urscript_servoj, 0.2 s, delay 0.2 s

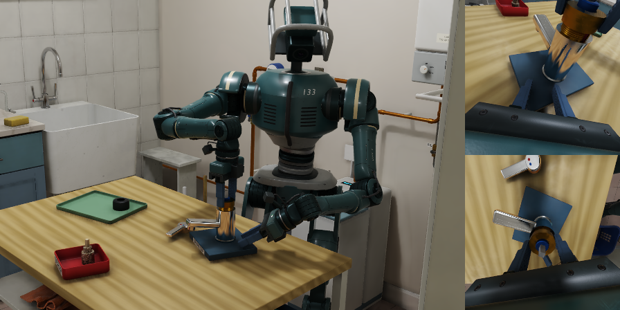R joints 79 26 -75 86 -100 99 166, 503 -105 142, 0 -1 -100, -95 31 0, 47. L joints 36 10 -35 74 -104 67 -61, 522 -44 36, 8 -84 -54, -100 -9 0, 40. Torso joints 428. Base. Camera 2095 343 753, -93 -25 -28, -27 96 2
servoj([1.3850, 0.4516, -1.3169, 1.5060, -1.7515, 1.7352, 2.9025]) # right
rq_move(147) # right
servoj([0.6360, 0.1793, -0.6186, 1.2888, -1.8172, 1.1694, -1.0604]) # left
rq_move(161) # left
set_torso([0.428])
set_base([0.000, 0.000, 0.0000])

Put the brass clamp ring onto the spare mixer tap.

servoj([1.3843, 0.4450, -1.3220, 1.4943, -1.7577, 1.7366, 2.9075]) # right
rq_move(112) # right
servoj([0.6316, 0.1772, -0.6379, 1.2623, -1.8466, 1.1662, -1.0677]) # left
set_torso([0.427])
set_base([0.000, 0.000, 0.0001])
